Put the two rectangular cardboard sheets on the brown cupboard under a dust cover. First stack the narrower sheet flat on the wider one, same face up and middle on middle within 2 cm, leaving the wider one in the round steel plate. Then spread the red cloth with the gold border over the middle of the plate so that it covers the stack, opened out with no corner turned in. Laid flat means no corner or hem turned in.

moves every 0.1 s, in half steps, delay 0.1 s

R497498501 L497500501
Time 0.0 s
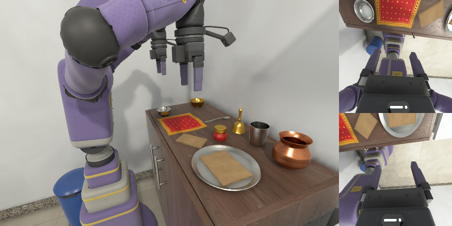C522 R517522350500600500532500405068e475493317 L495523425500600500531500405068e458485468

R497504501e509510503 L497504501e509514499
R497516503e518536502 L497514501e518538504
R497528501e523558502 L497530501e521560506
R497542501e523570502 L497544501e524572504
R497552501e519570500 L497552501e523576506
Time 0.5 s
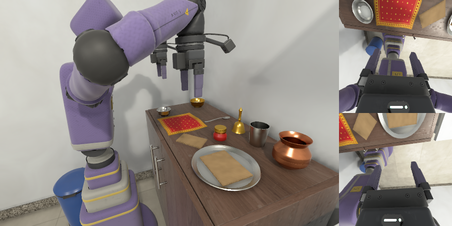C522 R517528350500600500532500405068e477501317 L495528425500600500531500405068e461492468

R497552501e513558500 L497552503e521572506
R495542502e508546503 L497544503e518562502
R496540501e508542503 L496540501e517558500
R496540501e508540503 L496540501e517556500
R497536501e507536505 L497538501499500502500e515552499
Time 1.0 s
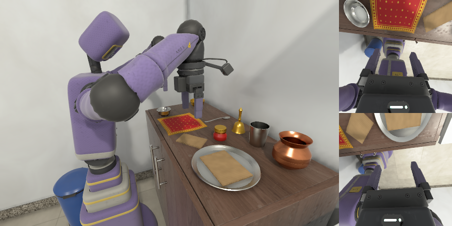C522 R517541350500600500532500405068e479517316 L495541426500600500531500405068e466510470

R497536501e507536505 L497538501e515554499
R496536501e508538503 L496538501e515556499
R496536501e506536502 L496536501e515554499
R496528501e505532504 L496528501501500498500e516550497
R496514501e506522506 L496514501e513538494
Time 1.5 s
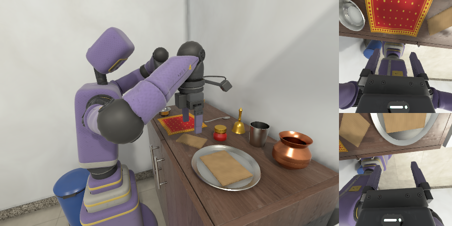C522 R517551350500600500532500405068e480528316 L495551426499600500531500405068e469525471

Le508518495
hold
hold
hold
hold
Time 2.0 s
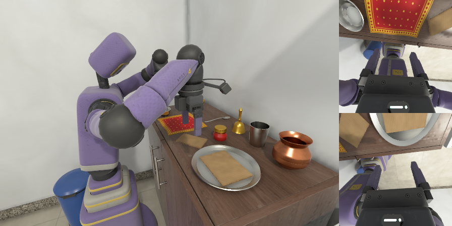C522 R517552350500600500532500405068e480530316 L495552425500600500531500405068e471529470

R503504514500492500460 L503504491501492496460e500492494
R512508526500484500460 L509510480503484492460e501482485
R519512535500478500460 L516512472504478489460e504480478
R525516543501472498460 L523514466505472487460e505474468
R527518548501470498460 L524516462505470485465e505472462
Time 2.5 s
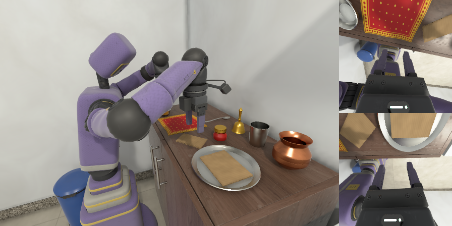C522 R520554354499600500542500409050e483529319 L497554421505600503541501409035e471526467

R529518549500470500465 L522516461508468484500e507476456
R529520551500468500500 L521518461510468484500e511486451
R529524551501468498500 L519522460509470486500e513492445
R527532548501470498500 L517530457509470486500
R528540546501470498500 L517540457509470486500
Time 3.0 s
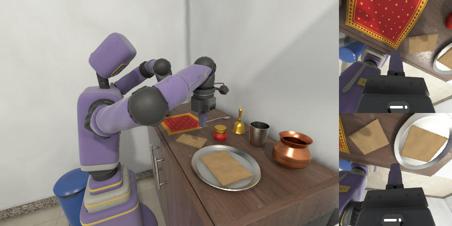C522 R530561369499600500568500427000e491525328 L505561409516597516568501427000e473520454

R525558543501472498500 L514558462510472491500
R521570537501476498500 L509570469507476492500
R513562528501482498500 L506564477505482493500
R508546520501488498500 L504548484504488495500
R503524510 L500524494
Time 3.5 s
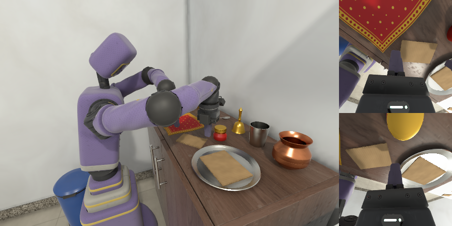C522 R536577378500600500582500443000e498530336 L509577400518594528583500444000e478525440

L496506499
R496500501500500500500
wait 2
R497498501
hold
L495498502
hold
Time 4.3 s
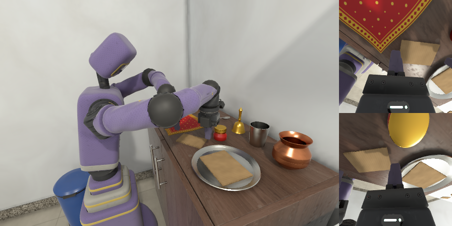C522 R537579379500600500583500445000e499531337 L509579400519594528583500445000e478527438

hold
hold
R497516501 L497516501
R497532503 L497532503
R497532501 L497532503
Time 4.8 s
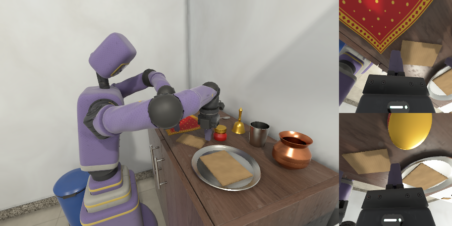C522 R537581379500600500583500445000e499532337 L508580400519594528583500445000e479528438

R497526501 L497526501
R496518501 L497520501
R496514501 L496514501
hold
L497508501
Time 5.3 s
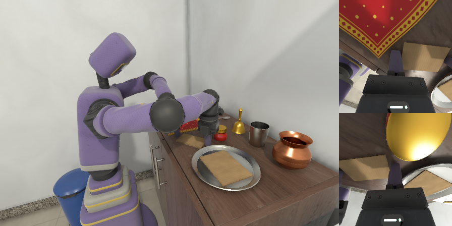C522 R537587379500600500583500445000e500535337 L509586400519594528583500445000e480531438

hold
hold
R493504502 L499504497
R489502502 L502502494
R486500503 L507502492
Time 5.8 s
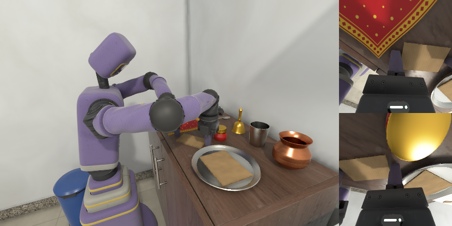C522 R537587379501600500583499445000e500535337 L509586400519594529583500445000e480531438

R485502505 L507502492
R488502504 L506502496
R492500504 L503500499
R492490504 L503492499
R492480504 L503480499
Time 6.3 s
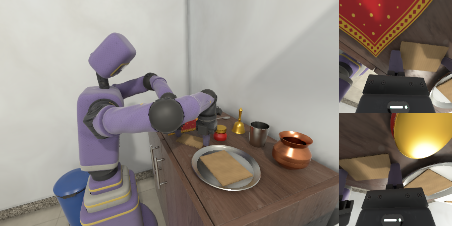C522 R535587380501600500583499444000e499535336 L510586399518594529583501445000e480532436

R490472503e500486506 L500470500
R490470505e499482508 L498468499
R492478505e502494507 L500480500
Re502500505
hold
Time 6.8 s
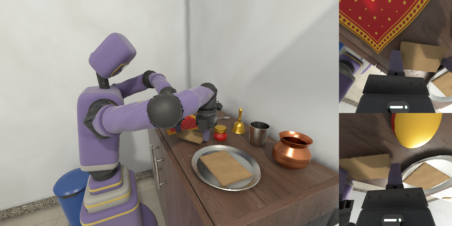C522 R535582380501600499583499444000e499532336 L510581399518594529583501445000e479529436

hold
R497488490500506500500 L509490488496508494500
R501478473499514497500 L519482477491514488500
R503478461499518497500 L526482469487518483500
R506480455499520497500 L529486466485522482500e498496495
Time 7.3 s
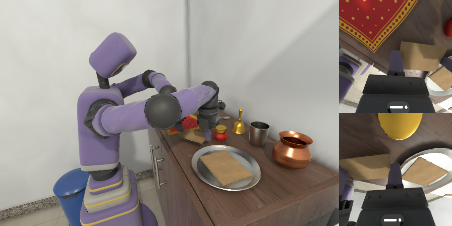C522 R536579375502600498579497439000e498531335 L512579396524594524579495439000e479529436

R506484453497522497500 L533490463485524482500
R507488451495522496500 L531494460483524483500
R506490453495522496500 L531498460483524483500
R506490453495524496500 L533498461483524483500
R506490453495524496500 L534496459480524484500
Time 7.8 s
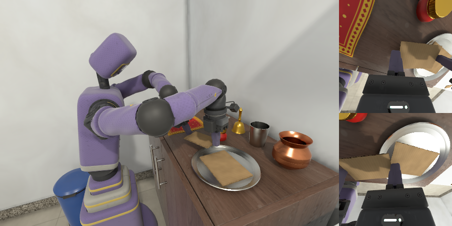C522 R540576361506600493564491424000e494532329 L521578386541591505563476426000e479529435

R506492455497522497500e494494494 L532496458479524486500
R506492455497522497500e494496494 L532496458479524486500
R506490455495522496500 L532498458479524486500
R507490456494522498500 L532498458479522488500
R507492458494522498500 L532496458479522488500
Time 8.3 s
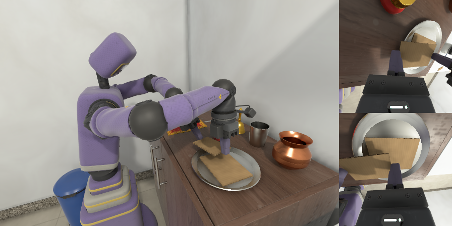C522 R543574347507599487546486412000e491532325 L530578375549585481543458420000e480534435

R507496458494522498500 L531500456478522490500
R504504459496520499500 L526508456480522491500
R503522469504512499500 L519518466484514492500
R502538482512506502500 L509524476489506496500
R501538492519502507500 L501518485492504497500
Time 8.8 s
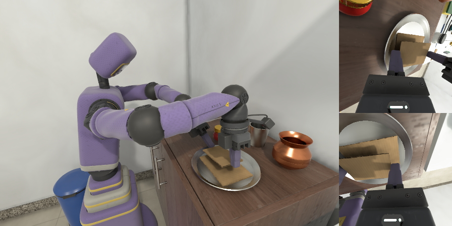C522 R545576336505599484531484407000e490534323 L538581366549578461527444422000e481542431

R497532501524500509500 L498508493
R494522504521500506500 L497502497
R494514506516500504500
R495508507512500502500
R495506507508498503500 L495498496
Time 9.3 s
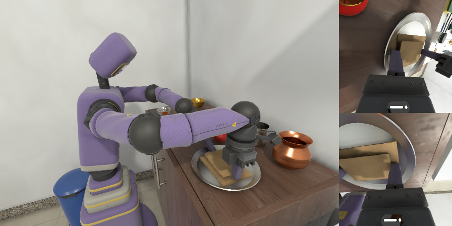C522 R546585334500600502531502405000e490538322 L538584365549576459526442423000e481545430

R495502507506498502500
hold
hold
R497498501 L492496504
R498492495 L490490511
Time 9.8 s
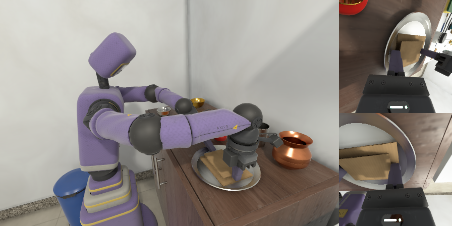C522 R546585334499600504531504405000e491538323 L538584365549576459525442423000e481545430

R494472500 L489470519500500500500e500476519
R484450514 L482448526503500503500e500468519
R473440533e497476503 L471440540506502506500e497464531
R465444551498500499500 L461444556509504510500
R455460567 L452458574512506513500
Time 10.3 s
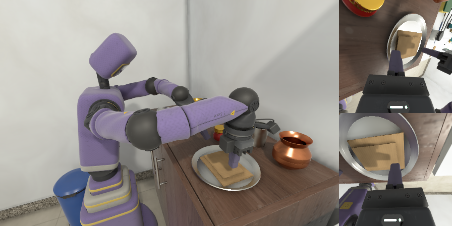C522 R543575338499600505531505405000e489535322 L534573372547579460526445421000e481538437

R446476578 L445478587516506514500
R442490583500500500500 L441492592517506517500
R442496585500500500500 L439498593517504519500
R442498585499500502500e511482517 L439502593517504519500e474488567
R442500585499500502500e515476524 L439502593517504517500
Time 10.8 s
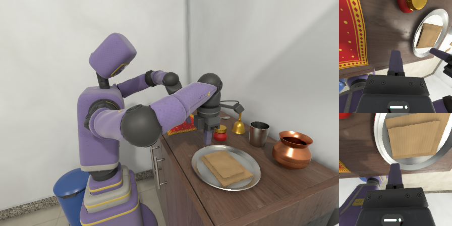C522 R529570360500600503531503405000e488533321 L519569396533589470529460413000e477532457

R442500583500500500500 L439502593519504518500
R442500583500500500500 L439502593519504519500
R444500586 L437502592517504519500
R444500586500500500500 L435504591517502519500
R442506583e525472560 L435510591519502519500
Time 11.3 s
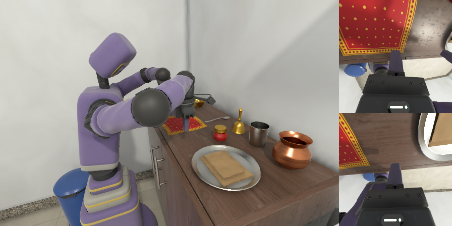C522 R514571383500600501531501405000e492527329 L503570421518597484531479407000e468529475

R443516581e524474568 L436518590517502519500
R449528577500500500500 L438530584515502518500
R453538572 L445540576515500518500
R464540553 L458540557512500513500
R475534534 L472534537507500509500
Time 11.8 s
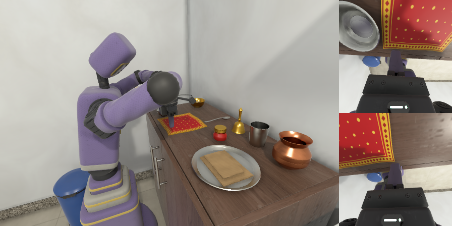C522 R501578403501600499531499405000e498521347 L488578443503600497532496405000e455533489

R486520516 L486520516
L494506504504500501500
hold
hold
hold
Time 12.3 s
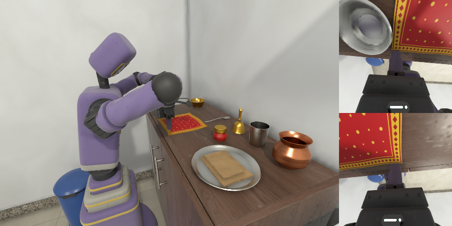C522 R499581407500600500531500405000e500522352 L485581447500600500531500405000e452536491

hold
hold
R496498499 L499498497
Le503496497
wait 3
R497512501500498500522 L498510493500498500522
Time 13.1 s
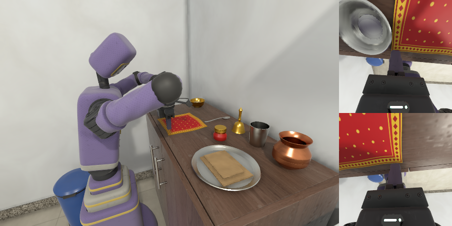C522 R499581407500600500531500405000e500522351 L486581447500600500531500405000e452535491

R497522501500496500500 L498522489
R500522500 L499522491500498500500
R498516499 L498516495
R497514501 L497514497
R498512499 L497512497
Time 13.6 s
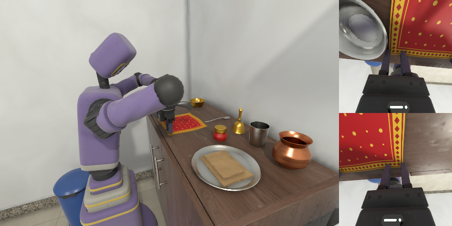C522 R499585407500600500533500406022e502524353 L486585445500600500533500406022e453537491

hold
hold
R498504499498500499490 L498504499500500500490
R498504499498500499490 L498504499500500500490
R499504497500500500492 L498504499499500502490
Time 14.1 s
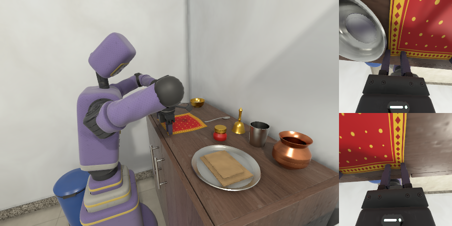C522 R499587407500600500533500406022e502525353 L486587445500600500533500406022e454538491

R499504497500500500494 L498504499499500502494
R499504497 L498504499500500500494
hold
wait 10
L498504499500500500495
hold
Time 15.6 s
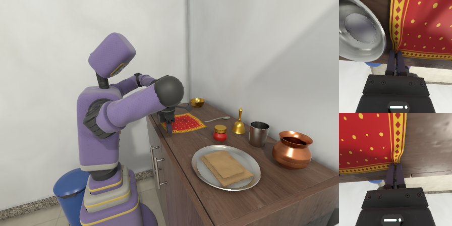C522 R499587407500600500533500406005e502525353 L486587445500600499533499406004e454538491

hold
hold
R499504497500500500495
hold
hold
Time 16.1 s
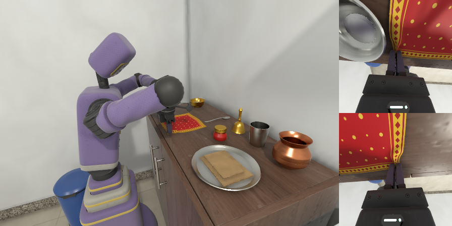C522 R499587407500600500533500406002e502525353 L486587445500600499533499406002e454538491

hold
R498502499 L499502502
R506490502501500496500 L505490504504500495500
R514474503504500489500e492484499 L513474505506500489500
R521450506505500481500e484468496 L521450507506500483500
R527436508506500477500 L526436509508500477500
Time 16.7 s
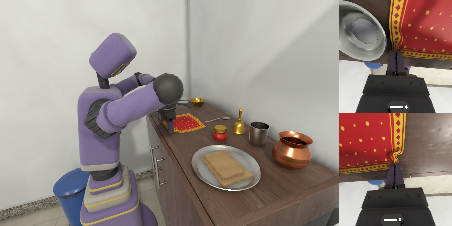C522 R501584408504600502533500406002e501523353 L488584445504600501533500406002e453536490

R523440508507500479500 L522442510507500479500
R513456505505500485500 L515456505506500483500
R506476500503500491500 L506476502
L500492500
hold
